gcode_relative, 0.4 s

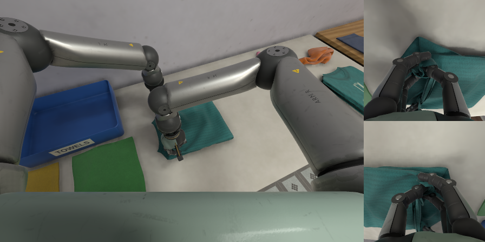R 369 24 40, 2 -8 -100, -38 92 -8, 0, tips 0 -1 141, 23 -3 142, 0 16 148, -23 -4 141. L 562 91 44, 2 -8 -100, 39 -92 8, 0, tips 0 2 142, 23 4 142, 0 -15 148, -23 0 143. Base. Head 0 58. Camera 125 1 652, 53 0 -85, 0 -100 0

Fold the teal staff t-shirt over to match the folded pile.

T1 G91 G1 X3.1 Y-6.5 Z-0.3
T2 G91 G1 X2.7 Y-6.5 Z-0.4
M100 (base) -3.2 8.2 0.0
